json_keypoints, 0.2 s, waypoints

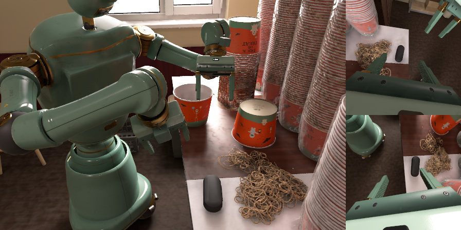R 589 -106 239, -11 43 -90, 58 76 29, 85. L 583 106 284, 42 -56 -71, -79 -61 1, 85. Camera 948 -480 632, -58 63 -52, 75 67 -2
{"right": {"points": [602.2, -157.3, 346.3, 558.2, -145.9, 223.4, 619.4, -66.1, 253.8]}, "left": {"points": [532.6, 172.9, 369.4, 541.3, 73.8, 284.3, 624.8, 137.5, 283.4]}}

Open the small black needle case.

{"right": {"points": [629.4, -150.9, 328.8, 572.9, -139.5, 211.2, 644.9, -65.6, 230.6]}, "left": {"points": [561.3, 147.6, 371.0, 567.7, 51.2, 282.5, 651.7, 114.2, 282.2]}}
